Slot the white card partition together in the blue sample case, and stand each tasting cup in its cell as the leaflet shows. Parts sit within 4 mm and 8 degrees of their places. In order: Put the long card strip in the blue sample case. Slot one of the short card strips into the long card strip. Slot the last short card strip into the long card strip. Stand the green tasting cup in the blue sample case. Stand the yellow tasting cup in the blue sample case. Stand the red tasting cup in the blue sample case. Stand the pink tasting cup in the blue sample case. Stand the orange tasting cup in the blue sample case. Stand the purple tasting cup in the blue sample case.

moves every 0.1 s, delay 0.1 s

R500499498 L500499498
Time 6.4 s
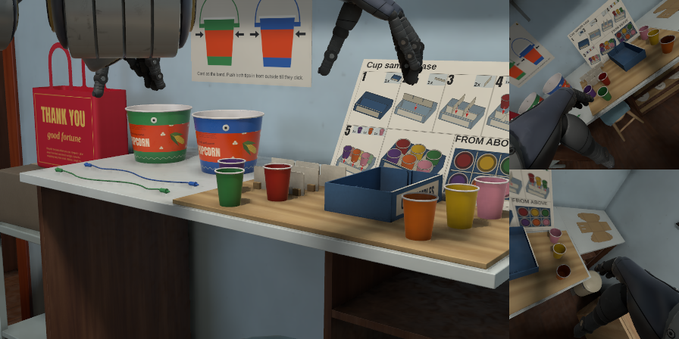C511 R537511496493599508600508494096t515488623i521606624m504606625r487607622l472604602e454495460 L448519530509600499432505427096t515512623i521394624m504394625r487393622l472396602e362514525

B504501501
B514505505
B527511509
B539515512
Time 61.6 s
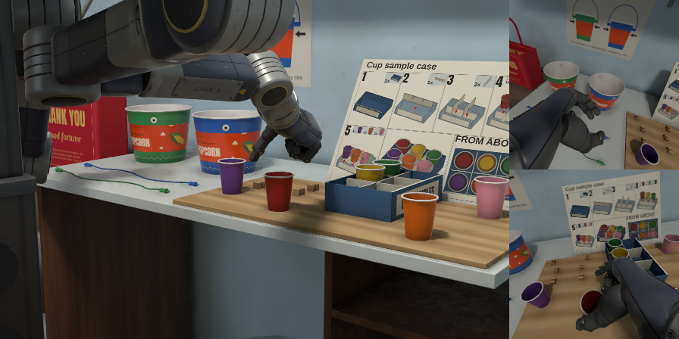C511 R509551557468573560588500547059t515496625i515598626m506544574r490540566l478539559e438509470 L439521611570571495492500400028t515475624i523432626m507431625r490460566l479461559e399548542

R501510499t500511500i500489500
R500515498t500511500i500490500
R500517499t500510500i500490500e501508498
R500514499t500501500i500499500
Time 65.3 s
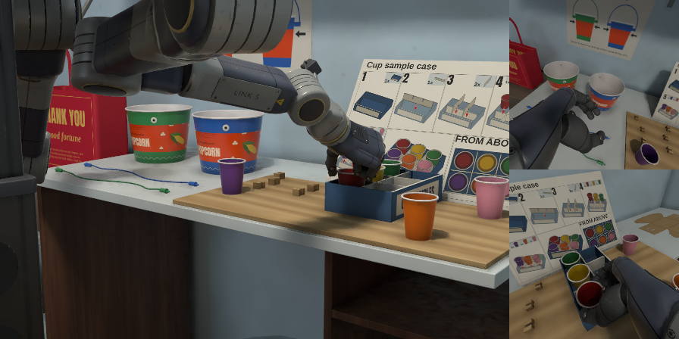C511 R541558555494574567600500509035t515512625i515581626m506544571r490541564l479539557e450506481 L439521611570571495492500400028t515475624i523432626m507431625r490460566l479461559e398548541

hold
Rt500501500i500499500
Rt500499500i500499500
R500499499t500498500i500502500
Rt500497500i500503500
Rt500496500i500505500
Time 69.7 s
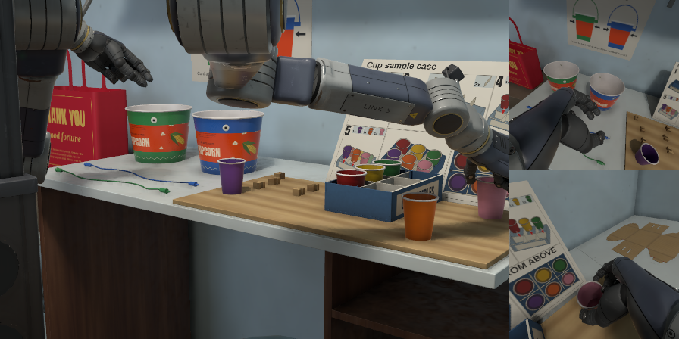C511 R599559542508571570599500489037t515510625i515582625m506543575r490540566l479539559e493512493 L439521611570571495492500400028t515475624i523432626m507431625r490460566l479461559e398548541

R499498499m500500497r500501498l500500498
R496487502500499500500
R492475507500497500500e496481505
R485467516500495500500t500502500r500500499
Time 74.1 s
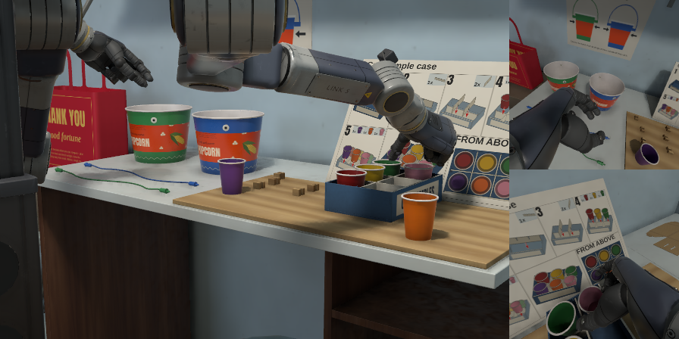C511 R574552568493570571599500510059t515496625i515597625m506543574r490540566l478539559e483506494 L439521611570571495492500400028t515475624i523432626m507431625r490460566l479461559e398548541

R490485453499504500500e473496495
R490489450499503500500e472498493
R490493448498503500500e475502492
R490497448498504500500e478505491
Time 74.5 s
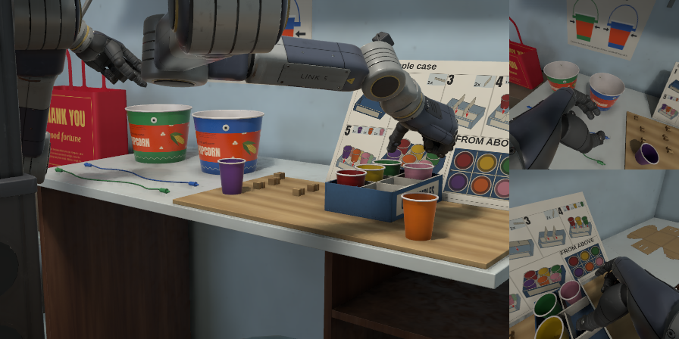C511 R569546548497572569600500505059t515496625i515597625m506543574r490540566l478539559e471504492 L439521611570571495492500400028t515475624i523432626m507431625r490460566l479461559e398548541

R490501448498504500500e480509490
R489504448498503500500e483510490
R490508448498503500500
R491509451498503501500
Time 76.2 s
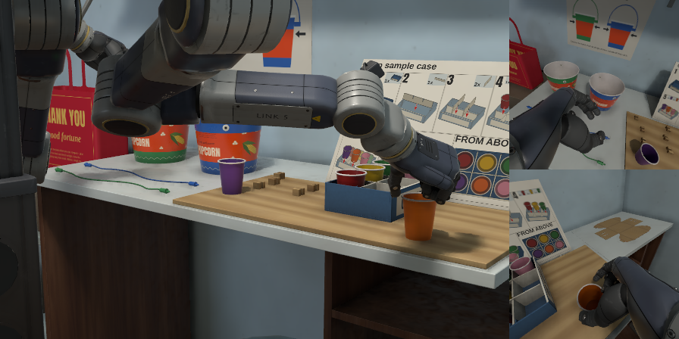C511 R561558511503575566600500495039t515509625i515582626m506543574r490540566l478539559e456519481 L439521611570571495492500400028t515475624i523432626m507431625r490460566l479461559e398548541

Rt500502500
Rt500502500
Rt500498500
Rt500499500i500497500m500500499r500500499
R500500498m500500498r500500498l501500499
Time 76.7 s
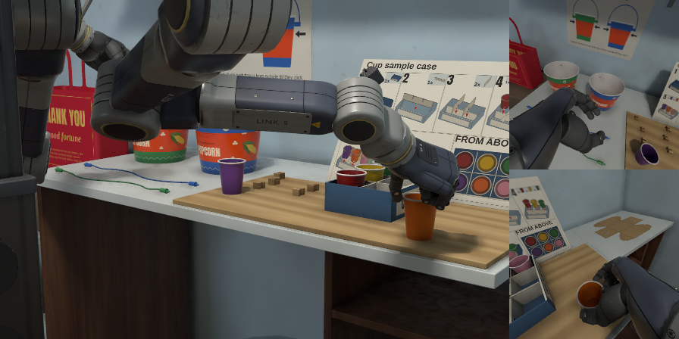C511 R561560511503575566600500495037t515511625i515581626m506543574r490540566l478539559e456520480 L439521611570571495492500400028t515475624i523432626m507431625r490460566l479461559e398548541

R500498499t500501500
R500488504t500502500m500500498l500500498
R501476511500499500500r500500499e503477512
R501469524500497500500
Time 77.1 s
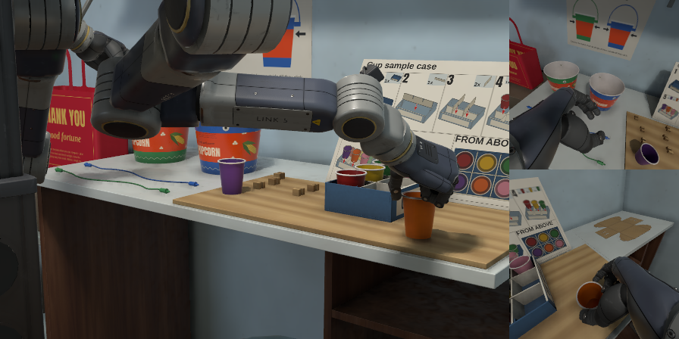C511 R561557512503575566600500495037t515510625i515579626m506544572r490540564l479539558e456519481 L439521611570571495492500400028t515475624i523432626m507431625r490460566l479461559e398548541

R502466536500495500500
R503466542500494500500
R503471543500495500500
R502483543501496500500
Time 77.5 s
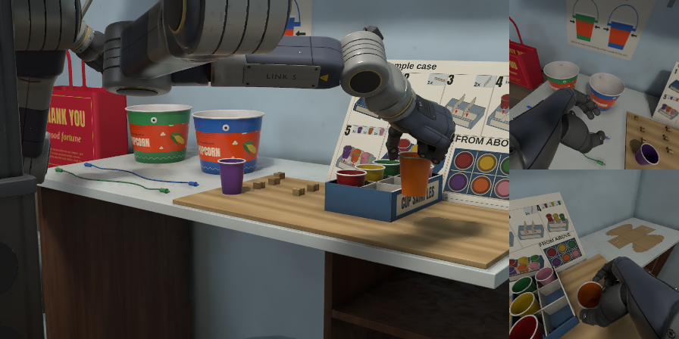C511 R562542529498575566600500503036t515510625i515579626m506544571r490540563l478539557e461503488 L439521611570571495492500400028t515475624i523432626m507431625r490460566l479461559e398548541

R502495542501496500500
R502501540500496500500i500498500e515493507
R502503538500496500500e513494506
R501503533501497500500e513498505
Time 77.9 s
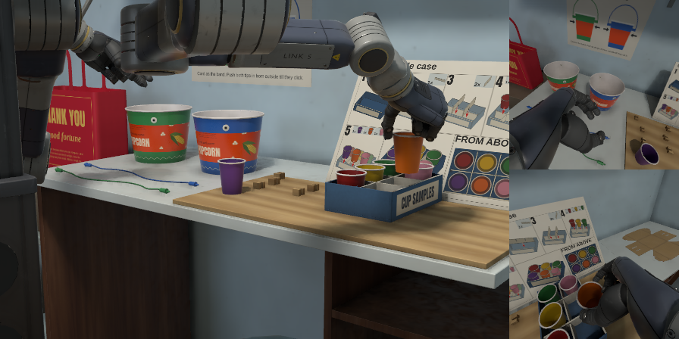C511 R563540548493575565600500509036t515510625i515579626m506544571r490540563l478539557e466499491 L439521611570571495492500400028t515475624i523432626m507431625r490460566l479461559e398548541

R501502525501498500500e511500504
R501500513t500502500e506500502
Re503500501
hold
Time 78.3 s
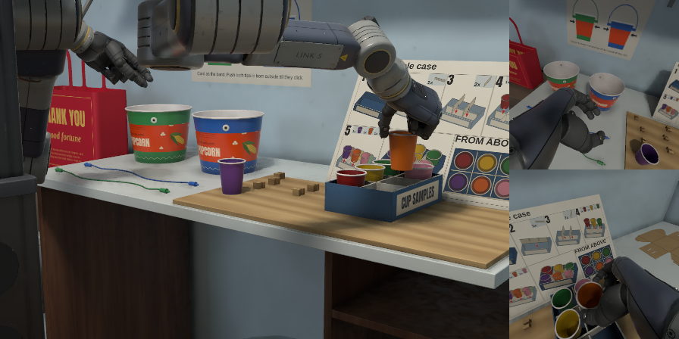C511 R564541558492575565599500512036t515510625i515579626m506544571r490540563l478539557e469499492 L439521611570571495492500400028t515475624i523432626m507431625r490460566l479461559e398548541

hold
R499509498500499499500
R499520498500499498500i500498500
R500525498
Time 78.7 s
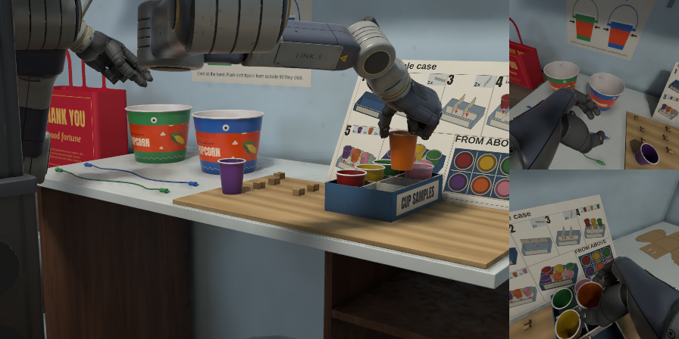C511 R564542557492575565599500513036t515511625i515579626m506544571r490540563l478539557e469500492 L439521611570571495492500400028t515475624i523432626m507431625r490460566l479461559e398548541

R500524499t500503500
R500523498
R500522498
R500516498e503507499
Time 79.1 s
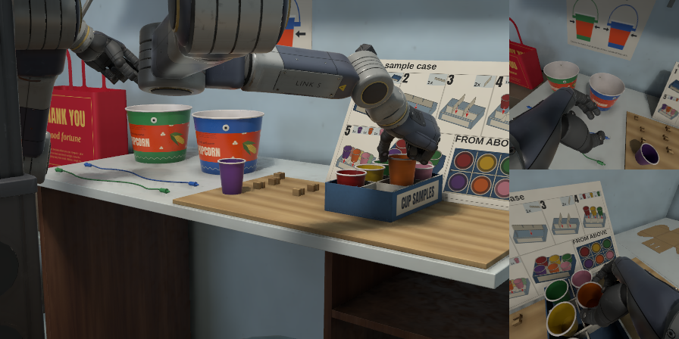C511 R564554557492575565599499513035t515511625i515579626m506544571r490540563l478539557e470510490 L439521611570571495492500400028t515475624i523432626m507431625r490460566l479461559e398548541

R500510498
R500505499
hold
Rt500501500
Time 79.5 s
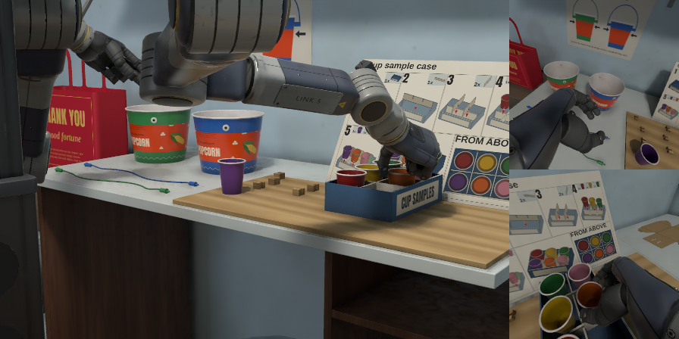C511 R564559557493575565599499513035t515511625i515579626m506544571r490540563l478539557e470511490 L439521611570571495492500400028t515475624i523432626m507431625r490460566l479461559e398548541

hold
Ri500499500
Rt500501500
Rt500499500i500501500
Rt500498500i500502500
Rt500496500i500504500
Rt500495500i500505500
Rt500488500i500514500m500500501r500500501l500500501
Rt500487500i500515500m500500502r500500502l500500502
Rt500492499
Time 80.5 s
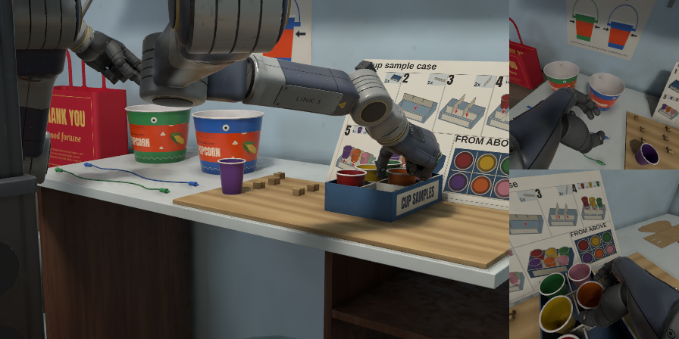C511 R564559558493575565599499513045t515505625i515586626m506544571r490540564l478539557e470511490 L439521611570571495492500400028t515475624i523432626m507431625r490460566l479461559e398548541

Rm500500502
Rr500500501
hold
R499497498
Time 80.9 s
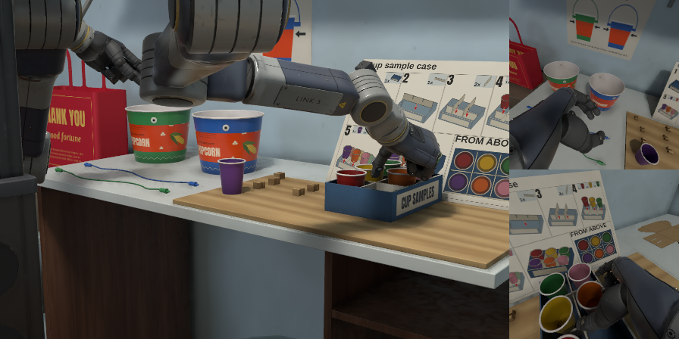C511 R564559558493575565599499513059t515497624i515598626m506543574r490540566l478539559e470511490 L439521611570571495492500400028t515475624i523432626m507431625r490460566l479461559e398548541

R499486499
R495476501
R482474506501497500500
R466478512501494501500
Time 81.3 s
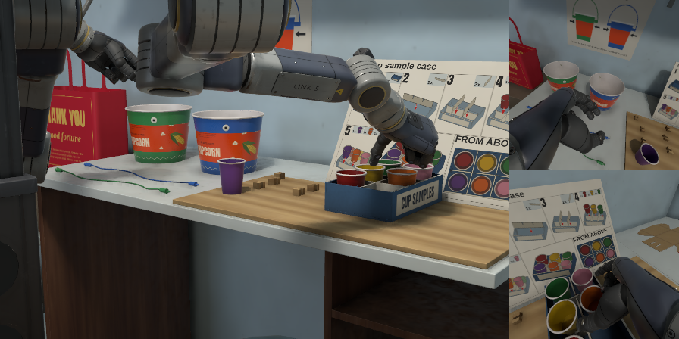C511 R560551559491575566599499515059t515497624i515598626m506543574r490540566l478539559e467506490 L439521611570571495492500400028t515475624i523432626m507431625r490460566l479461559e398548541

R458482517501493501500e478486494
R454486519501492501500e477487492
R453491519501492500500e479492491
R453495519501492500500e480495490
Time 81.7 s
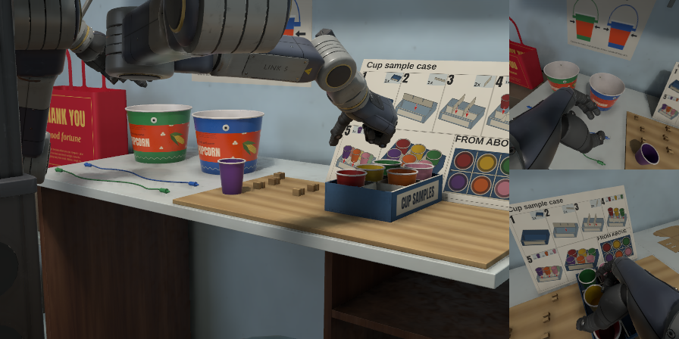C511 R540545568483574565597499526059t515497624i515598626m506543574r490540566l478539559e457501487 L439521611570571495492500400028t515475624i523432626m507431625r490460566l479461559e398548541

R452498519501492501500e482497490
R452499519501492501500e485497491
R452500519502493501500e486498491
R452502520502493501500e487498491
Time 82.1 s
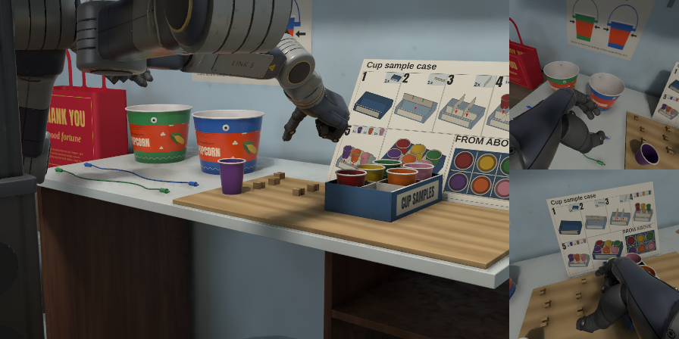C511 R519544577475573564593500537059t515497624i515598626m506543574r490540566l478539559e449500482 L439521611570571495492500400028t515475624i523432626m507431625r490460566l479461559e398548541

R452504519501492500500
R453506519501492500500
R454509519501492501500
R456510518501493501500e498503498
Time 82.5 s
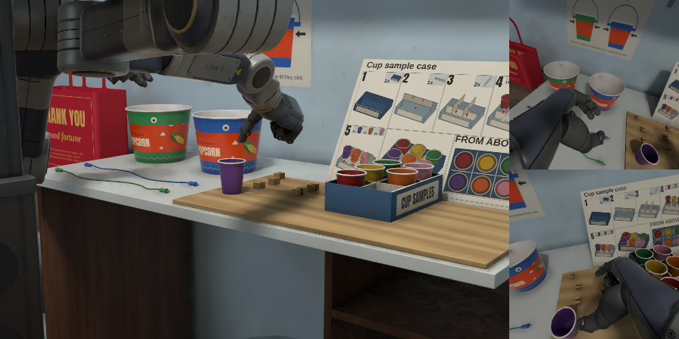C511 R500547585468572562589499546059t515497624i515598626m506543574r490540566l478539559e446500480 L439521611570571495492500400028t515475624i523432626m507431625r490460566l479461559e398548541

R465509513501494501500e500502500
R476507508501496500500e501503501
R488504503501498500500
hold
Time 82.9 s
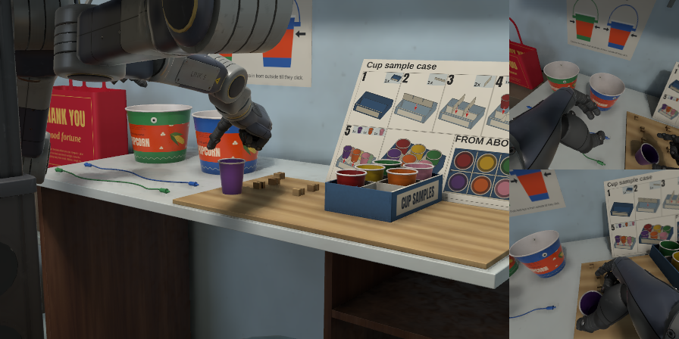C511 R486551591463571560585499553059t515497624i515598626m506543574r490540566l478539559e445502479 L439521611570571495492500400028t515475624i523432626m507431625r490460566l479461559e398548541

hold
hold
hold
R501504499t500505500i500497499
R501510499t500513500i500489499
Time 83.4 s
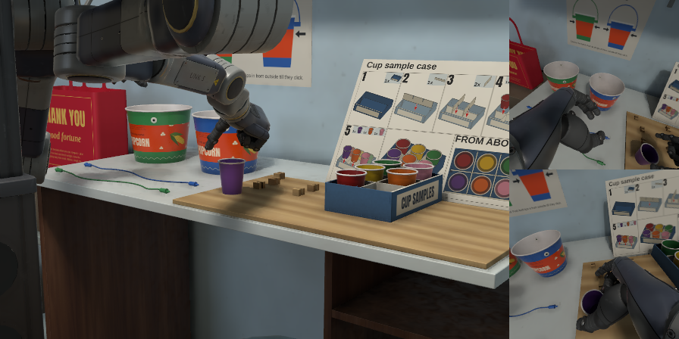C511 R486551591463571560585500553059t515497624i515598626m506543574r490540566l478539559e445502479 L439521611570571495492500400028t515475624i523432626m507431625r490460566l479461559e398548541

R500515498t500513500i500489500
R500516498t500511500i500488500
R500514498t500502500i500497500m500500499r500500499l501500500
R500509498t500502500i500498500m500500501r499500500
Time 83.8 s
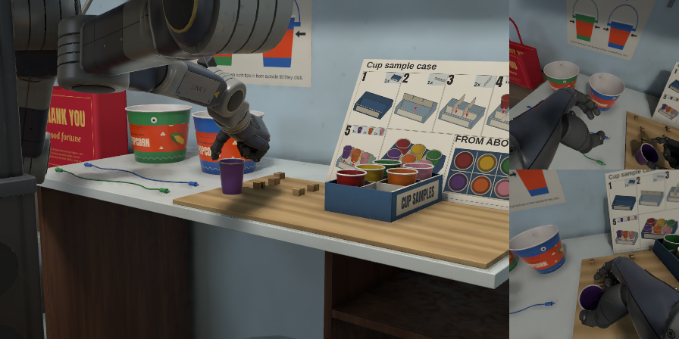C511 R486557591463571560585500553039t515510624i515585625m506543574r490540566l478539559e446506479 L439521611570571495492500400028t515475624i523432626m507431625r490460566l479461559e398548541

R500505498i500498500m500500499
Rr500500499l500500499
Ri500498500m500501500r501500500l500500501
Rt500502500i500498500m500500499r500500499l500500499
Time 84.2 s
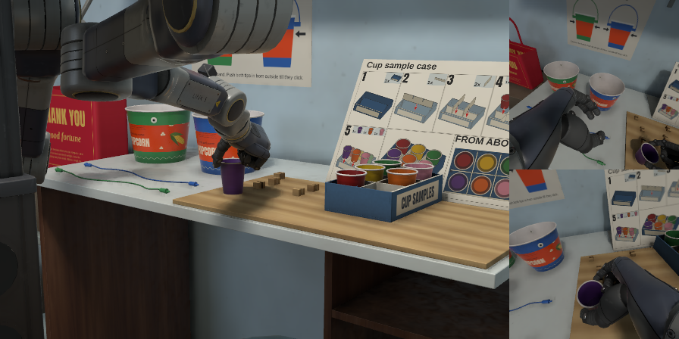C511 R486560591463571560585500553036t515511624i515582625m506544574r490540565l479539559e447508479 L439521611570571495492500400028t515475624i523432626m507431625r490460566l479461559e398548541

hold
Rm500500498r500500498
R501497498i501498500l500500499
R504487496500501500500t501502500m500500499
R508475493500502500500e495484500
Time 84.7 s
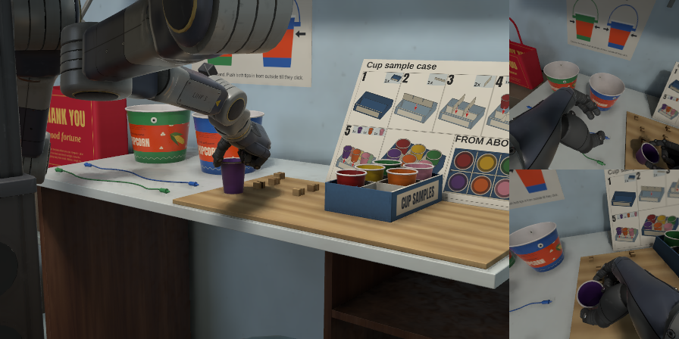C511 R487559591463571560585500553036t514512624i515581625m506544572r490540564l478539558e447508479 L439521611570571495492500400028t515475624i523432626m507431625r490460566l479461559e398548541

R517466486500504500500i500498500e492479498
R527463479500506500500e492481497
R533465475500507500500t500502500e494482498
R536469473500508500500e496482499
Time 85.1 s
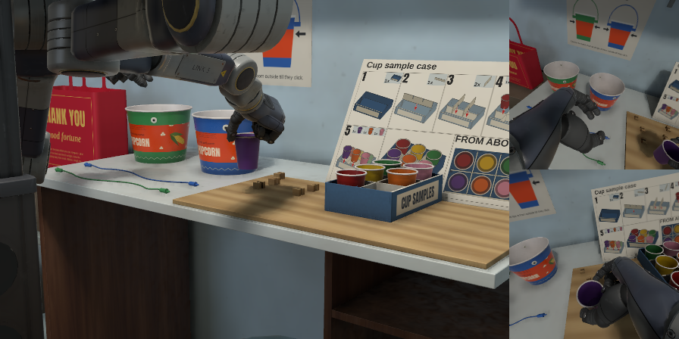C511 R498543583468571563589500545035t515512624i515581625m506544571r490540564l478539558e443498477 L439521611570571495492500400028t515475624i523432626m507431625r490460566l479461559e398548541

R540477472500508500500
R542485470500507500500i500498500
R544492469500507500500
R544497468500507500500e507502506
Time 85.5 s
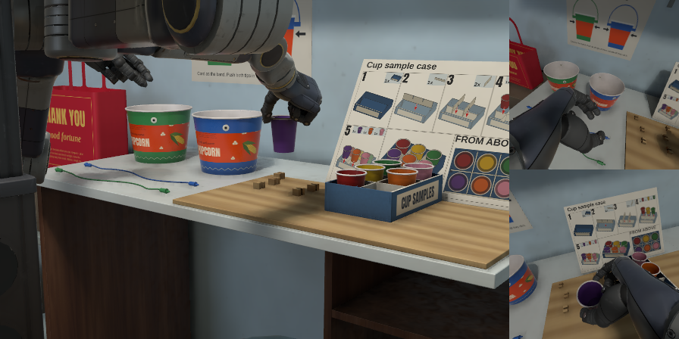C511 R516535571476571566594500535035t515512624i515581625m506544571r490540564l478539558e443496478 L439521611570571495492500400028t515475624i523432626m507431625r490460566l479461559e398548541

R544499468500507500500t500503500e510503508
R544500468500507500500e513504510
R545500468500507500500
R544500468500507500500t500502500i500498500
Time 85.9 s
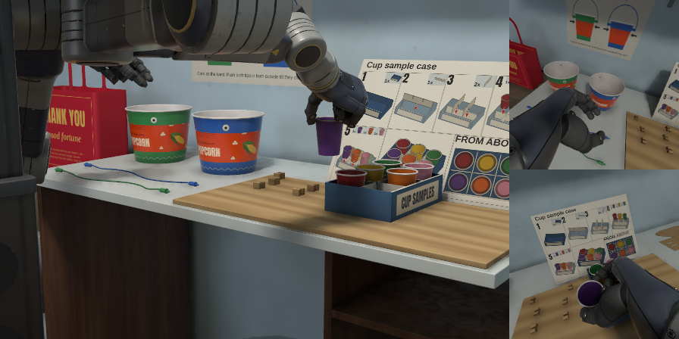C511 R536536557483571569597500525034t515513624i515581625m506544571r490540564l478539558e449498482 L439521611570571495492500400028t515475624i523432626m507431625r490460566l479461559e398548541

R543500468500507500500
R540503470500507500500e519506511
R528510479500505500500e516507508
R514516489
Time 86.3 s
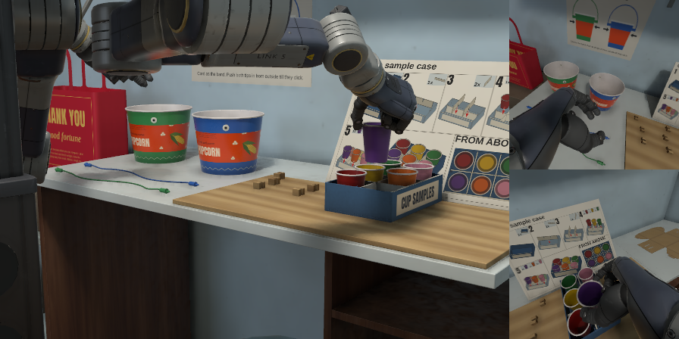C511 R552538545489571570599500515034t515513624i515581625m506544571r490540564l478539558e457501487 L439521611570571495492500400028t515475624i523432626m507431625r490460566l479461559e398548541

R505512496
R501504498
Ri500498500
hold
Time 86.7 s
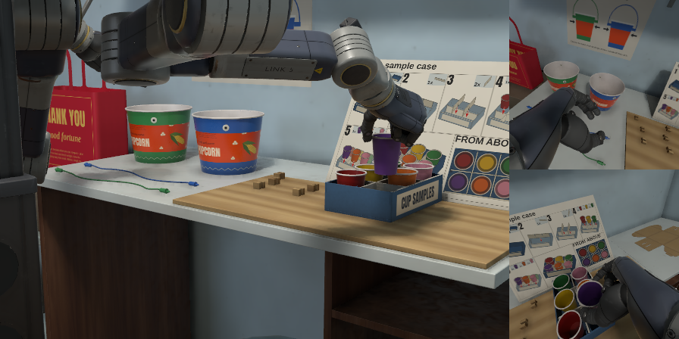C511 R554541545489571570599500515034t515513624i515580625m506544571r490540564l478539558e458504487 L439521611570571495492500400028t515475624i523432626m507431625r490460566l479461559e398548541

R499501499
R498510499500501499500
R498519498t500503500
R498523498
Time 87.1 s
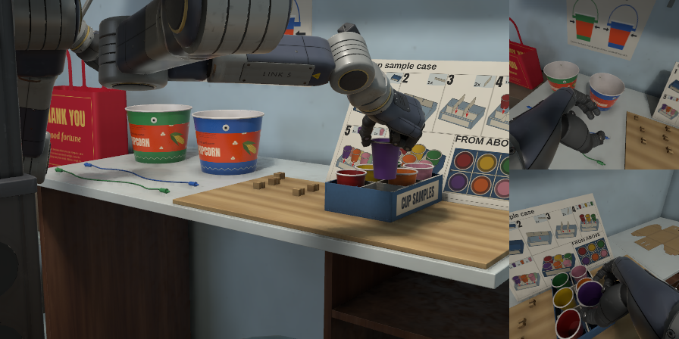C511 R553544545490571570599499515034t515513624i515580625m506544571r490540564l478539558e457505486 L439521611570571495492500400028t515475624i523432626m507431625r490460566l479461559e398548541

R499524498i500498500
R500523498t500502500
R500522499
R500517499e502508498
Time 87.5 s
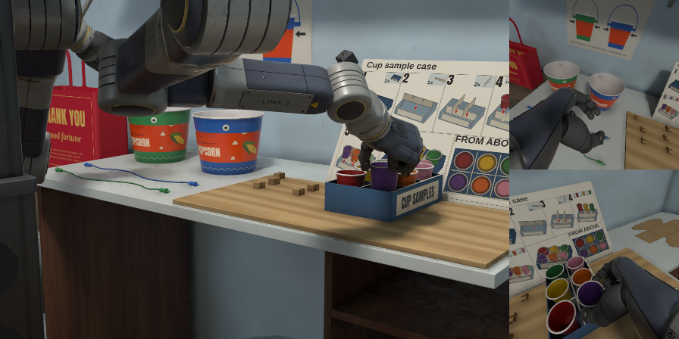C511 R553556545490571570599499514034t515513624i515580625m506544571r490540564l478539558e458515483 L439521611570571495492500400028t515475624i523432626m507431625r490460566l479461559e398548541

R500510498t500501500
R500505498
Ri500499500m500500501r500500501
hold
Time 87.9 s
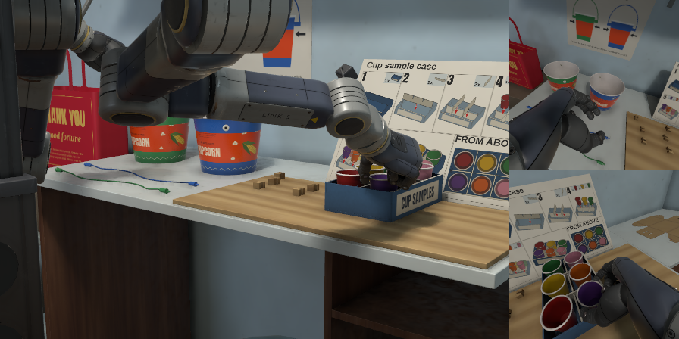C511 R553559545491571570599499514034t515513625i515580625m506544572r490540564l478539558e458516483 L439521611570571495492500400028t515475624i523432626m507431625r490460566l479461559e398548541

hold
Rt500501500
Rt500499500i500499500m500500499r500500499
Rt500498500i500502500
Rt500497500i500503500
Rt500496500i500505500
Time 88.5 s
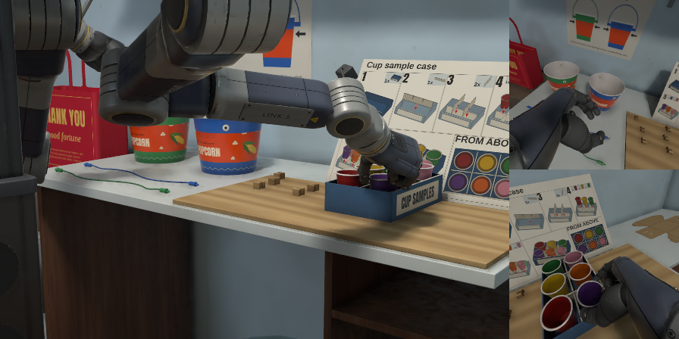C511 R553559545491571570599499514036t515512625i515581626m506544572r490540564l478539558e458516483 L439521611570571495492500400028t515475624i523432626m507431625r490460566l479461559e398548541

Rt500492500i500508500m500500501r500500501
Rt500486500i500514500m500500502r500500502l500500501
hold
Rm500500502l501500502
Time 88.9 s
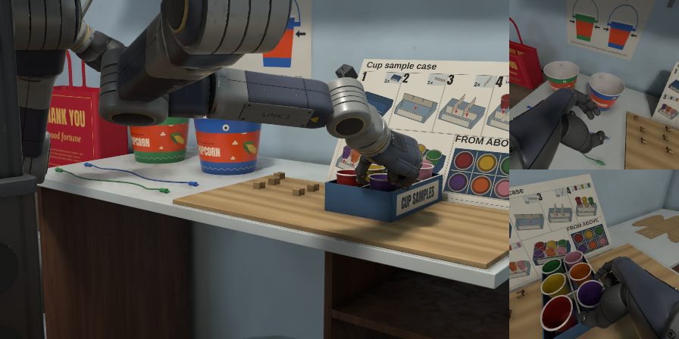C511 R553559545491571570599499514048t515504625i515591626m506544572r490540564l478539558e458516483 L439521611570571495492500400028t515475624i523432626m507431625r490460566l479461559e398548541

hold
Rr500500501
hold
R500492499
R500480498
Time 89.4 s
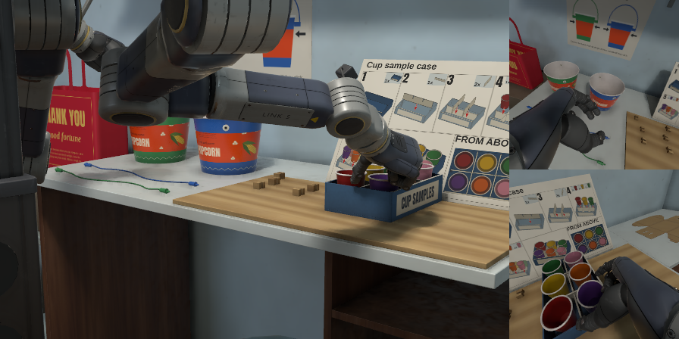C511 R553558545491571570599499514059t515496624i515597626m506544574r490540566l479539560e458515483 L439521611570571495492500400028t515475624i523432626m507431625r490460566l479461559e398548541

R502468495500499500500
R506458490
R512454483500499500500
R516457477500498501500e514475513
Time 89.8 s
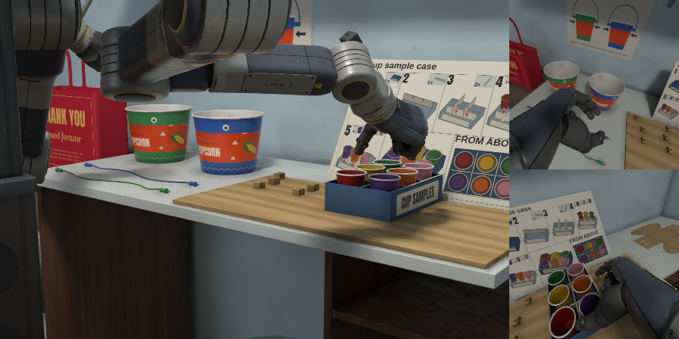C511 R555543542490571570599499515059t515496624i515597626m506544574r490540566l479539560e458509486 L439521611570571495492500400028t515475624i523432626m507431625r490460566l479461559e398548541

R517468474e518481512
R516483476501499500500e519491509
R512494483501499500500e514498506
R505498492e508500503
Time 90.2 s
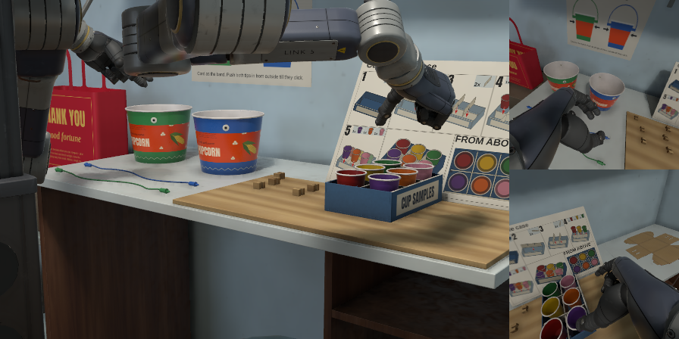C511 R562532532488571570599499517059t515496624i515597626m506544574r490540566l479539560e464501490 L439521611570571495492500400028t515475624i523432626m507431625r490460566l479461559e398548541

R501499497e502502500
Re500500500
hold
hold
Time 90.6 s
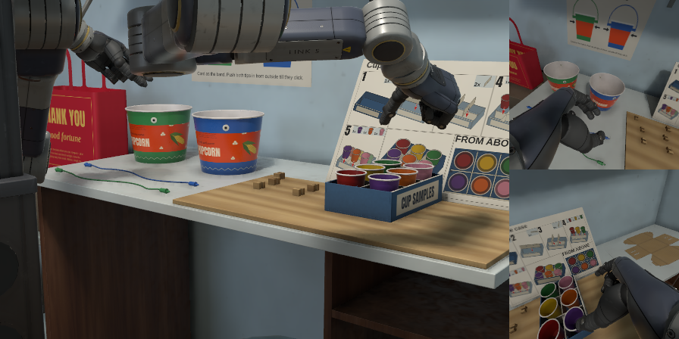C511 R563532531488571570598500517059t515496624i515597626m506544574r490540566l479539560e466501491 L439521611570571495492500400028t515475624i523432626m507431625r490460566l479461559e398548541

hold
hold
hold
hold
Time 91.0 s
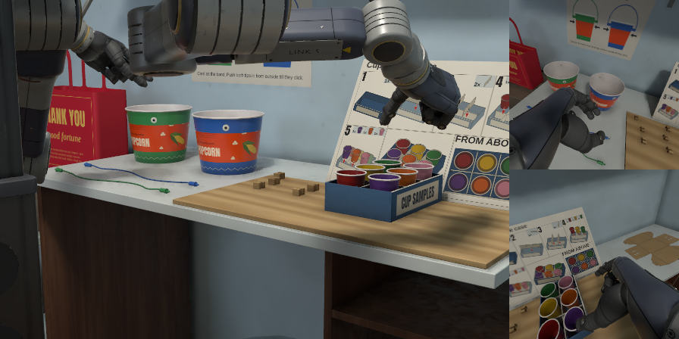C511 R563532531488571570598500517059t515496624i515597626m506544574r490540566l479539560e466501491 L439521611570571495492500400028t515475624i523432626m507431625r490460566l479461559e398548541

hold
hold
hold
hold
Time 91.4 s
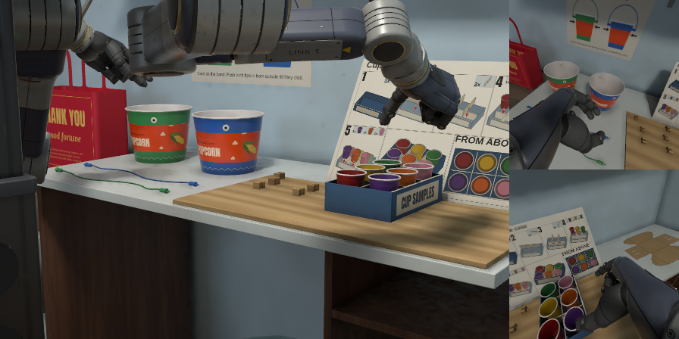C511 R563532531488571570598500517059t515496624i515597626m506544574r490540566l479539560e466501491 L439521611570571495492500400028t515475624i523432626m507431625r490460566l479461559e398548541

done
